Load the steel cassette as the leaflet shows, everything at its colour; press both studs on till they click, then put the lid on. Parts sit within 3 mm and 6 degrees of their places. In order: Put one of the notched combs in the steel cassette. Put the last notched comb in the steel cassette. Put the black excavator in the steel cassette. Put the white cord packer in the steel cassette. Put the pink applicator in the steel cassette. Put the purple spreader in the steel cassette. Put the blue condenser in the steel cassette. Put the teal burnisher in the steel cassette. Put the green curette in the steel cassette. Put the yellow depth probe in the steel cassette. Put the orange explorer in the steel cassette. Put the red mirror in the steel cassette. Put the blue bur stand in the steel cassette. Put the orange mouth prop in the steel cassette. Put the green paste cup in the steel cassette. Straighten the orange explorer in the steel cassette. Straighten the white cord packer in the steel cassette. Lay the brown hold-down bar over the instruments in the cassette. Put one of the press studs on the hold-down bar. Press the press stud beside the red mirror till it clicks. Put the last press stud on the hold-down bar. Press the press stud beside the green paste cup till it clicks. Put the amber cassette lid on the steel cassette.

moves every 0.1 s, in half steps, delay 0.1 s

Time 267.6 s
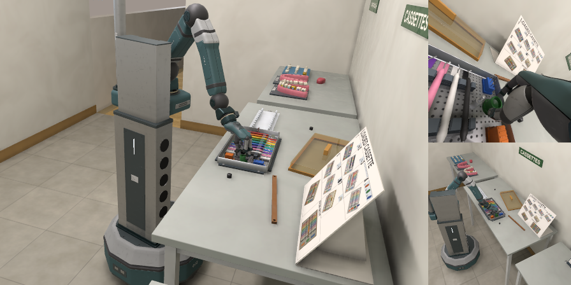C524 R540656567510598484563481425014t516527624i516567626m507545562e485534631

R506504492516500513500
R504502496
R501502499503500503500
hold
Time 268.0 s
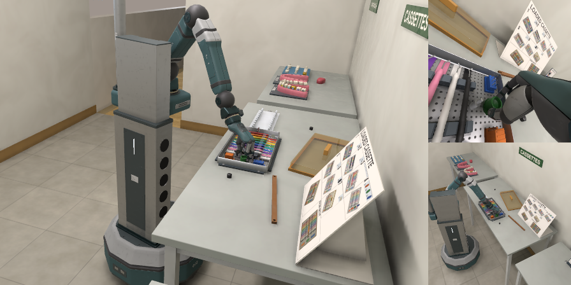C524 R541656565502600494564494423014t516527624i516566626m507545562e486535630

hold
Rt500507498i501492498
Rt500502499i500497499
Rt500499500i500501500
Rt500497500i500503500
Rt500496500i500505500
hold
Rm500499502
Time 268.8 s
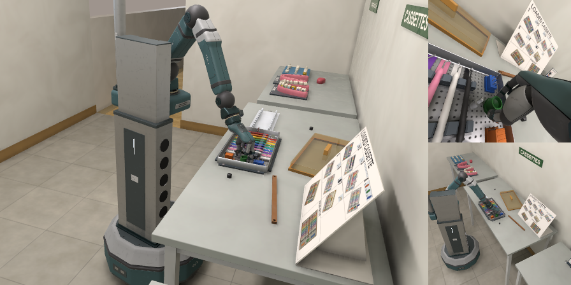C524 R541657566502600495564495423019t516524624i516570625m507545562e486535630

Rm500499506
R500496500m499500507
R500484500m499501507
R501468504t500504500i500495500m499500507
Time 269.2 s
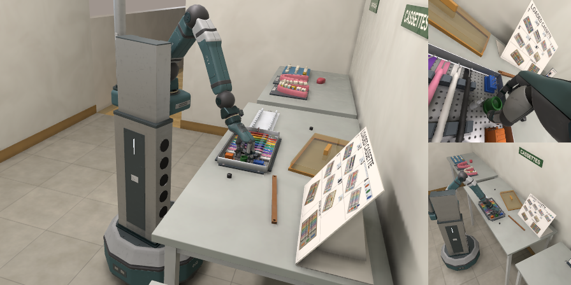C524 R541656565502600495564495423021t516522624i515572625m506544568e486535630

R506456520500496500500m500499505
R513454541500494500500i500495500
R521470569500488500500t500503501i500495500
R529490593500484500500t500503501i500495500
